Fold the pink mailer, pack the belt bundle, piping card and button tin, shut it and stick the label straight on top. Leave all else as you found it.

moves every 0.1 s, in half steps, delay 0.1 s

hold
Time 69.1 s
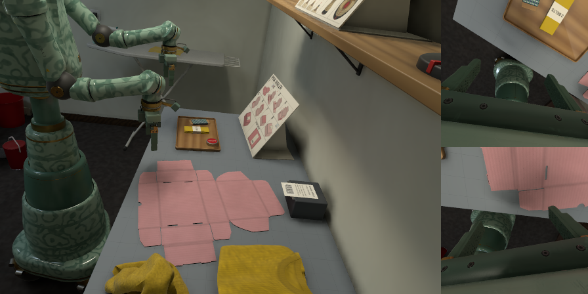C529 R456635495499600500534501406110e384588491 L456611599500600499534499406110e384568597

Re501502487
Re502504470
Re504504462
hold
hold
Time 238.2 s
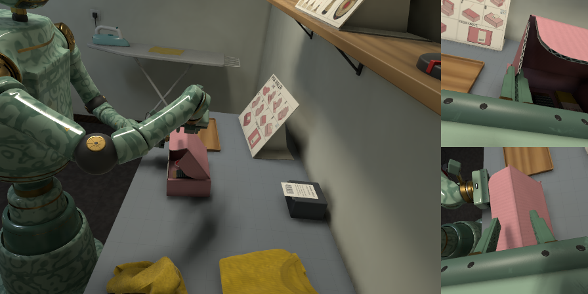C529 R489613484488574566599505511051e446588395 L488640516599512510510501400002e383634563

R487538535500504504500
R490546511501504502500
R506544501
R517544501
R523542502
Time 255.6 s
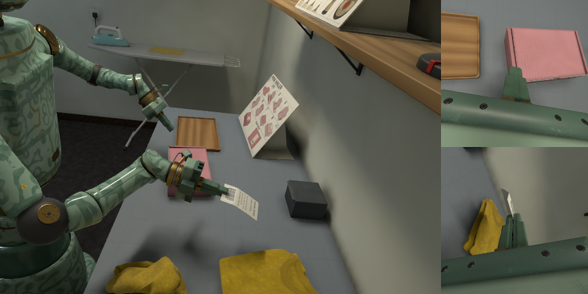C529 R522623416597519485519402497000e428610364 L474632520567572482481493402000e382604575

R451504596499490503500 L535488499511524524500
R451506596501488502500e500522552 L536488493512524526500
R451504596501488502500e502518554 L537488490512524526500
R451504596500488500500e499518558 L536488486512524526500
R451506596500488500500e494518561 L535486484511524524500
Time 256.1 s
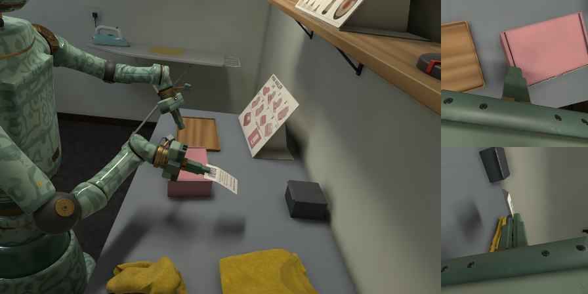C529 R509624441598522495522402499000e428617377 L484630519544587478461496408000e400598570

R449506595501490502500e492516565 L535486480511524524500
R449504598499490503500e491512568 L537484476514524525500
R451504596499488503500e491510568 L539484472514524525500
R451504596501488502500e489506567 L539482472512524523500
R449504595501488502500e489504567 L535482473511522521500
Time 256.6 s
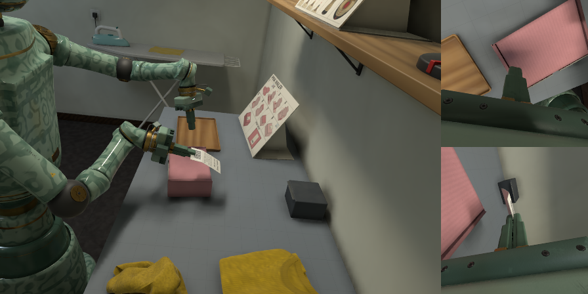C529 R497626467597523505523403501000e426621395 L494626513518596481442494418000e420589555

R452502591501488502500 L528484477509518518500
R461502576499490503500 L516492485507510510500
R473500553 L507496496
R484500527500496500500
L498498501500500500500
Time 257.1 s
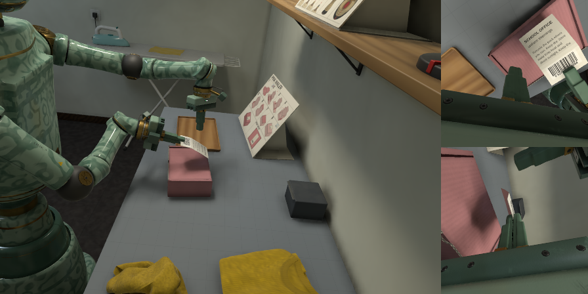C529 R486627488596525512524403503000e423622410 L499624508502599486433491427000e430581539

R499500498
hold
hold
hold
R499498498 L500500500
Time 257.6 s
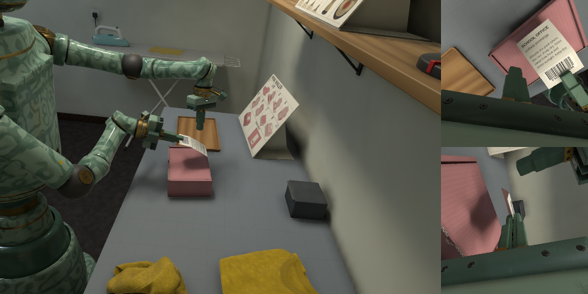C529 R486627489596524514524403503000e423622410 L499624508502599486433491427000e430580539

R498498497
hold
hold
hold
R497520495499500503500 L501510483504500500500
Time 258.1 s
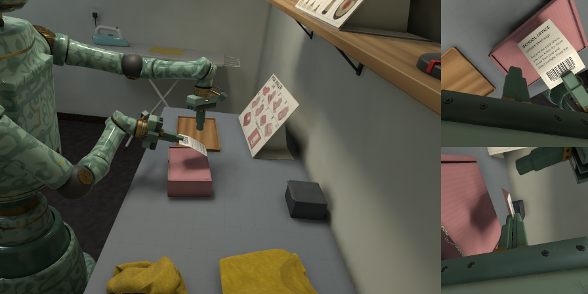C529 R485627489596524514524403503000e423622410 L500624508502599486433491427000e430580539

R497540492499500506500 L505522463507500500500
R495548492500500507500 L507532445511500502500
R491546494500498507500e495504492 L509538437514500503500
R490544495498498508500e496504493 L507542438514500500500
R491544497498500508500e493506497 L506546446512500500500
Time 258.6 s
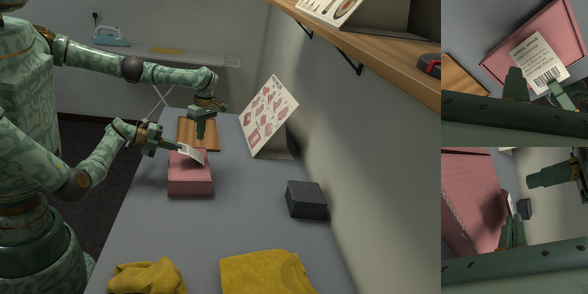C529 R484636488595529514529404504000e421623408 L501630498500600493433495426000e433581529

R487542499498500508500 L504554466507500500500
R490534499499500506500 L504556483504500500500
R493518500 L500552496
L499544498
L500532500
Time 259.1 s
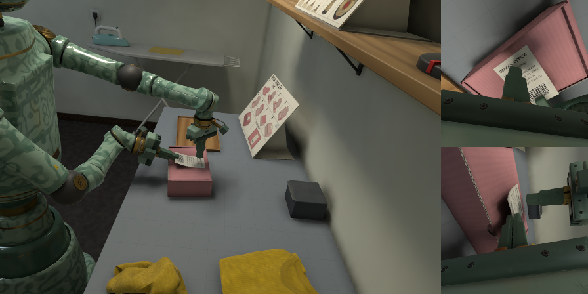C529 R482645487593534514534406505000e419625408 L502644490500600500433500426000e434584516

R500500500 L500524500
L500512500
hold
hold
R500500500501500502510
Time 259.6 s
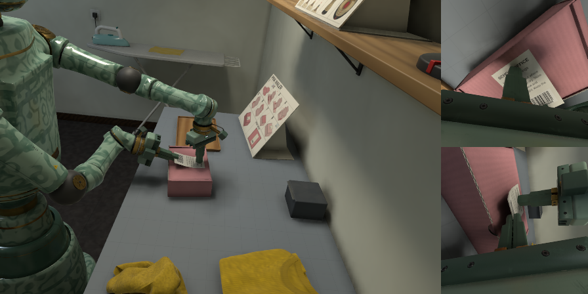C529 R482645487593534514534406505000e419625408 L502648490500600500433500426000e434585514

hold
hold
hold
R499500498
R489498498
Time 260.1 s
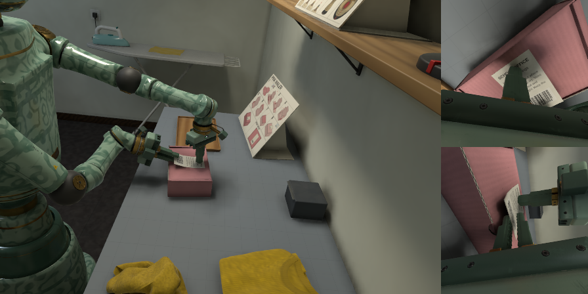C529 R482645487593534514534406504010e419625408 L502648490500600500433500426000e434585514

R476496496
R471494495
R468490495498500501500
R468476495498500504500
R469460496498500508500
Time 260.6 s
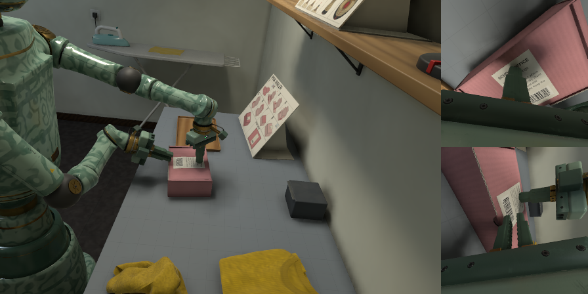C529 R476644486593535514535406505010e416627407 L502648490501600500433500426000e434585514

R473458496499500510500e490504507
R482464498500500507500e494502509
R490480499e497500507
R497494499498502501500
hold
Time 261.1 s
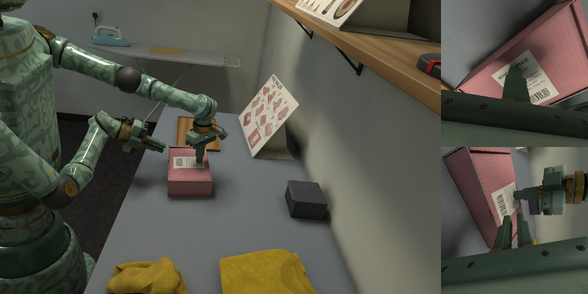C529 R469635485590541514540409505010e413629407 L502648490501600500433500426000e434585514

R501500502500500500500
L498506501
L494492499
L489480498
L469478496
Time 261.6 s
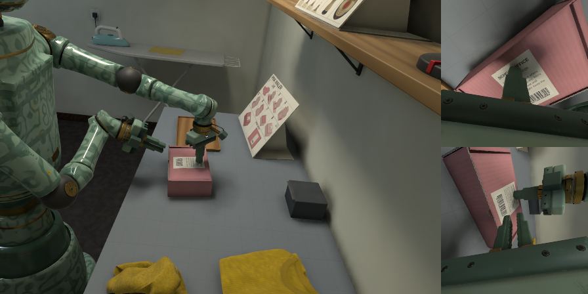C529 R470635485590541513540409506010e413629408 L502648490500600500433500426000e433586515

L451490494
L453506494
L472514497
L487520499
R499500498 L494520499
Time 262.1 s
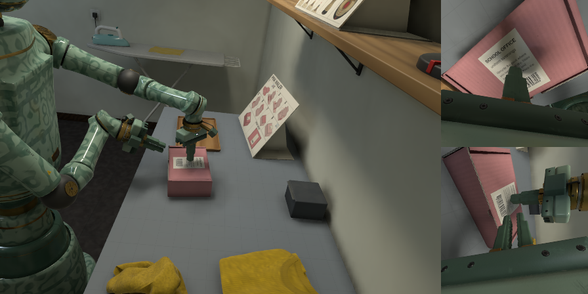C529 R470635485590541513540409506010e413629408 L493647489501600500433500426000e430592526

L497512499
hold
hold
L494492499e503492508
L486478497
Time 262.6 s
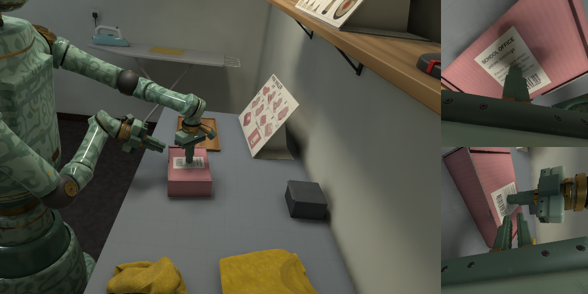C529 R469635485590541513540409506010e413629408 L493649489501600499433500426000e430593526

L466478496
L450494492
L456510495
L475516497
L489520498
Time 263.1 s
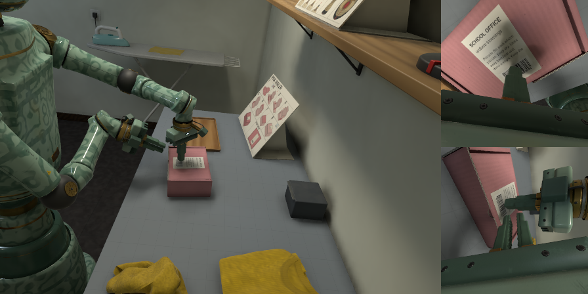C529 R469635485590541513540409506010e413629408 L485647488501600499433500426000e428594534

L497520499
L500512500
hold
hold
R504490481500500500530 L500486500501500502540
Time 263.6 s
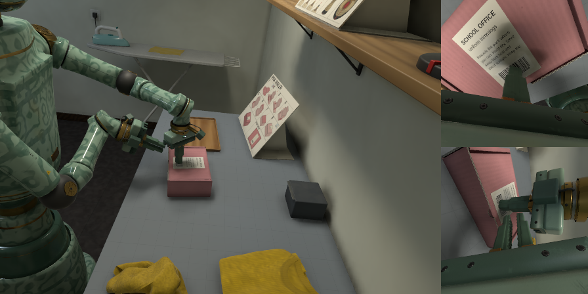C529 R469635485590541513540409506010e413629408 L483649487501600499433500426000e427595534

R507476460 L499462506
R509464440 L492440529497496499500
R513454427 L480440558494492499500
R509462440 L476446580492490498500
R507474455e506498465 L475456590491490501500
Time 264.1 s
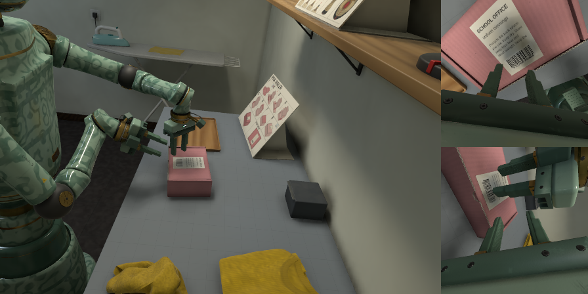C529 R471629474590541514540409506040e413630399 L482639493501600498435499424040e426591542

R505486475e507498481 L473460594491490501500
R502494492e504498495 L473460594491490501500
R499498498 L473460594491488501500
L475462590491488501500
L477470572493492500500
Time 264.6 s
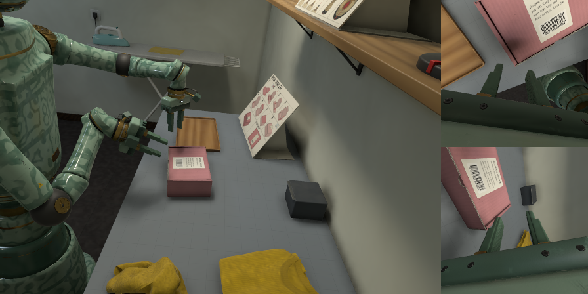C529 R472625468590541514540409506040e414630394 L475628517502599490443493418040e415586563

L483478551496494500500
L491486527
hold
L500500500500500500500
hold
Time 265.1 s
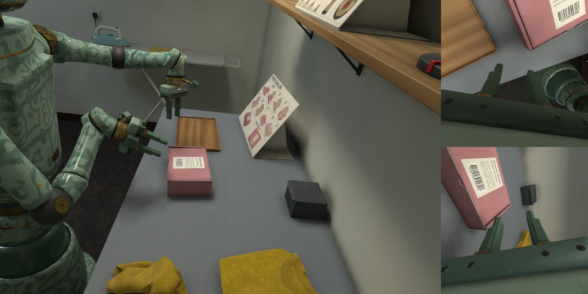C529 R472625468590541513540409506040e414630394 L472623529503599486447490416040e408582571

hold
hold
hold
hold
hold
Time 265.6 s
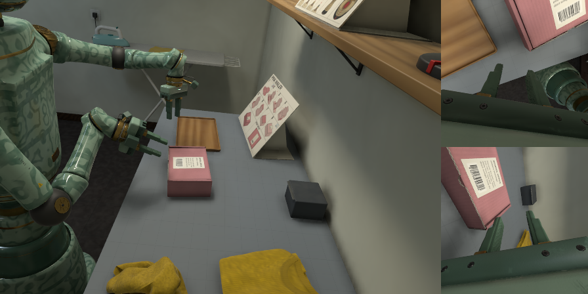C529 R472625468590541513540409506040e414630394 L472624529503599486447490416040e408583571

hold
hold
hold
hold
hold
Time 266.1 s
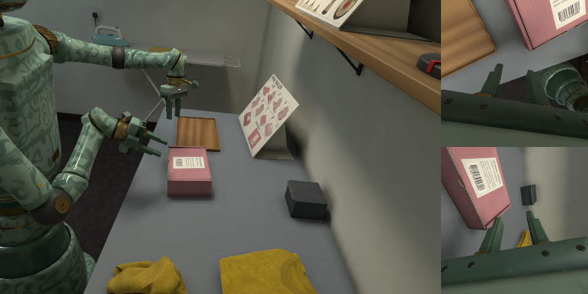C529 R472625468590541513540409506040e414630394 L472624529503599486447490416040e408583571

done
